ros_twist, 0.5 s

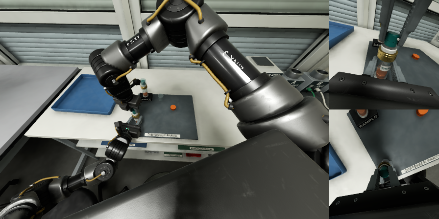R 498 4 931, 14 -10 -99, -60 -80 0, 24. L 498 4 861, 81 -55 -21, -56 -83 1, 36. Head -20 53. Camera 120 -25 1390, 57 -21 -80, -35 -94 0

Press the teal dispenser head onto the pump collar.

right_twist: {linear: {x: 0.000, y: 0.000, z: 0.002}, angular: {x: 0.00, y: -0.01, z: 0.01}}
right_gripper: {position: 0.043}
left_twist: {linear: {x: 0.000, y: 0.000, z: 0.000}, angular: {x: 0.00, y: 0.00, z: 0.00}}
left_gripper: {position: 0.001}
head: {pan: 0.00, tilt: 0.00}
